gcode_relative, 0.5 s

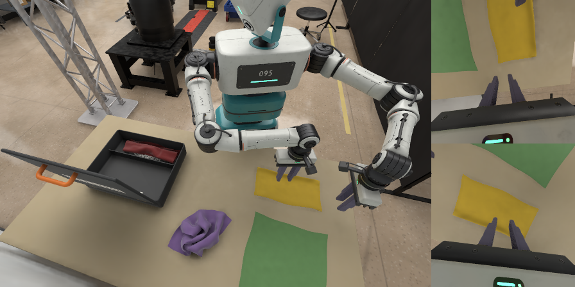R 405 70 63, 3 -2 -100, -10 -99 1, 34. L 536 237 82, 3 -2 -100, -93 37 -3, 28. Base. Camera 746 -230 780, -61 4 -79, 10 99 -2

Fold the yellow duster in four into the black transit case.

T1 G91 G1 X15.4 Y12.1 Z-4.7 A0.6 B1.6 C-11.9 S34.2
T2 G91 G1 X21.9 Y-4.2 Z0.0 A0.5 B1.4 C0.0 S28.1
